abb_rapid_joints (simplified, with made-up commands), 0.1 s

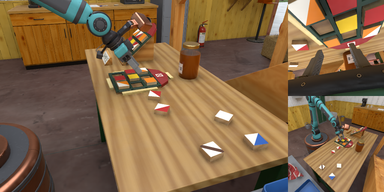R joints -19 3 119 -7 20 10, 731 216 81, 59 15 -79, -25 97 0, 61. Camera 815 -597 404, -6 87 -49, 100 7 0
MoveAbsJ [-18.6,3.1,119.1,-7.3,20.1,10.4], v10, fine, tool0;
g_MoveTo 61.0;

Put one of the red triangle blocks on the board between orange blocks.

MoveAbsJ [-15.4,4.5,116.5,-19.6,23.0,28.3], v500, fine, tool0;
